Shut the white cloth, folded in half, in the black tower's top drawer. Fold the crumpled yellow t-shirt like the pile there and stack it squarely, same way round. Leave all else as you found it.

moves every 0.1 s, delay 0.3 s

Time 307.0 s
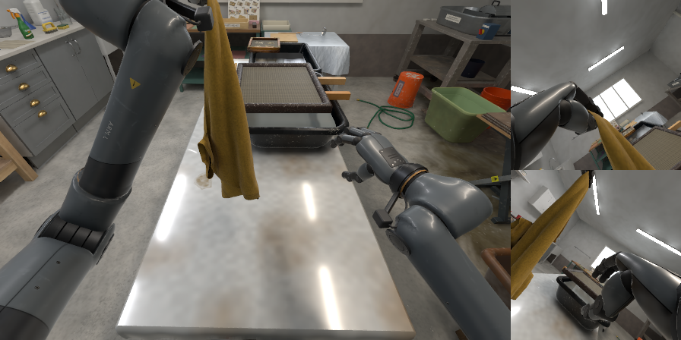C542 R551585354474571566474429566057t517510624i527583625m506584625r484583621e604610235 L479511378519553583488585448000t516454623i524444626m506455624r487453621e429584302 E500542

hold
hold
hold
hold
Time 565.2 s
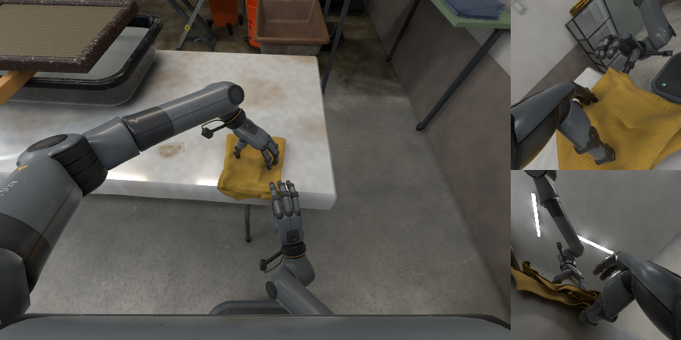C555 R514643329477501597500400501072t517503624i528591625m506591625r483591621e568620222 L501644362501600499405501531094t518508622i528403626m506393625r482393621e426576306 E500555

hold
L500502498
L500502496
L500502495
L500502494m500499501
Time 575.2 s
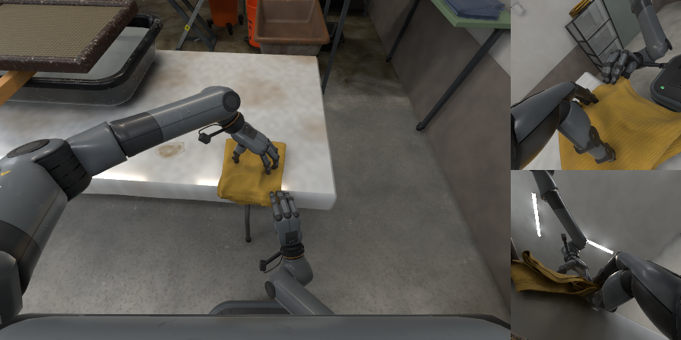C555 R514648330477500597500400500003t517533624i524552626m506552626r487548621e567621225 L500640356501600499404501529093t518508622i528404625m506393624r482393621e419576303 E500555

L498495500t499502499
R500501500500500500500
hold
L500500500500499500500t500495502i500500501m500502500r500501500
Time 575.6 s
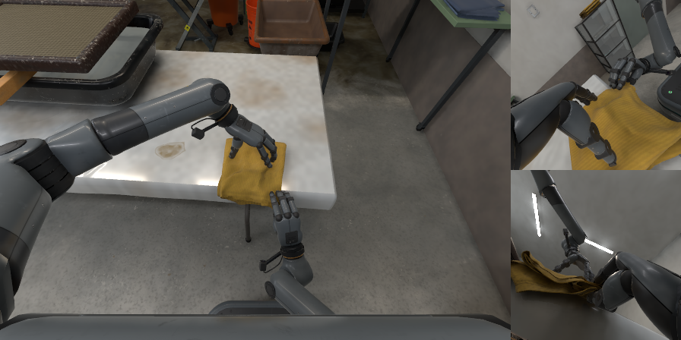C555 R514648330477500597500400500003t517533624i524552626m506552626r487548621e567621225 L498634356505600499403505522096t517513622i529397624m506393625r482393621e414575301 E500555

L495494499499495498500t500492502i499505500m500507500r501507500
L489487498499490495500i499510500m500512500r501511500
L486486498500486493500i500505500m500511500r501511500
L485489497501486493500t500496500i500504500m500504500r500504500
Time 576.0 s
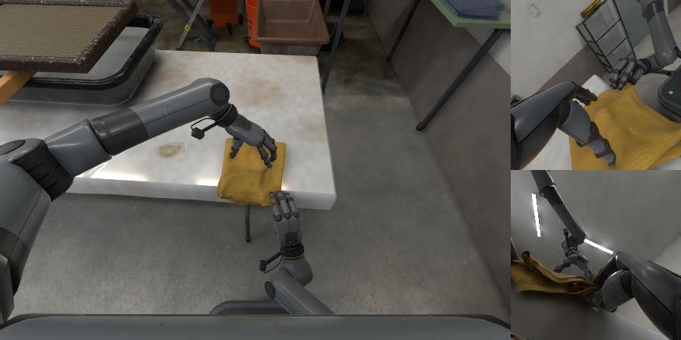C555 R514648330477500597500400500003t517533624i524552626m506552626r487548621e567621225 L497633356506600499402506519095t517508623i529399625m506395625r482395621e412574300 E500555

L485492497501486493500t500496500i500502500m500503500r500503500
L485493497501486493500t500496500m500502500e475495479
L484493497501486493500t500494501i500504501m500503500
L484494497502486493500t499500500i500501500m500501500r500500499
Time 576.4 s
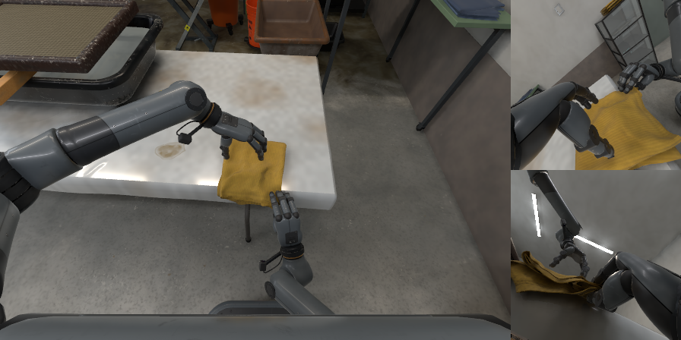C555 R514648330477500597500400500003t517533624i524552626m506552626r487548621e567621225 L491628355516599502401516499080t517502624i528406625m506405625r483405621e401574292 E500555

L484495496502486493500t500495500i500503500m500501500r500501500
L485495495501486493500t500486500i499508500m500504500
L485496495501486494500t500502500i500498500m500500499
L486497495502486494500t500505500m500499500
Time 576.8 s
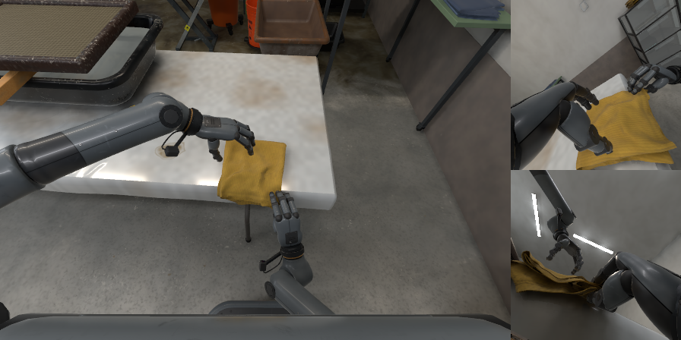C555 R514648330477500597500400500003t517533624i524552626m506552626r487548621e567621225 L485625353525596509406526478074t517499624i528409625m506407625r483406621e391572281 E500555

L487498495502486493500
L488499494502486493500t500503499
L489500493503487493500
L491500492504488493500
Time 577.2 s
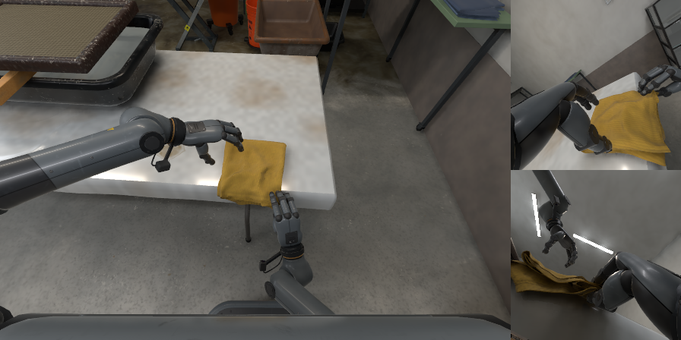C555 R514648330477500597500400500003t517533624i524552626m506552626r487548621e567621225 L479623351532593518416536460075t517499624i528408625m506407625r483407621e384569271 E500555

L493501491506489492500
L493502490508490492500
L492503489509490492500
L491503488509489492500
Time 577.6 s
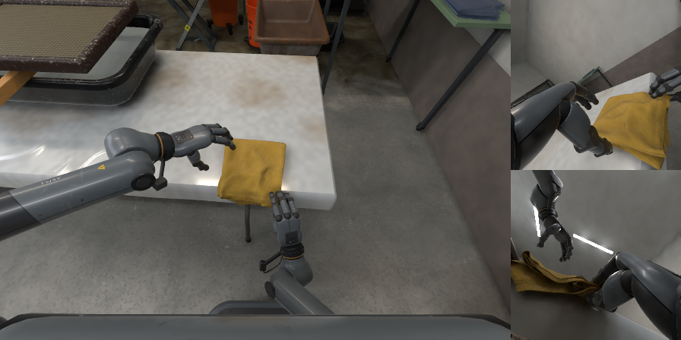C555 R514648330477500597500400500003t517533624i524552626m506552626r487548621e567621225 L475622348537588529429548448076t517499624i528407625m506407625r483407621e381576257 E500555

L491504487509489492500
L492505487509489492500
L493505487509489492500
L494504486509490492500
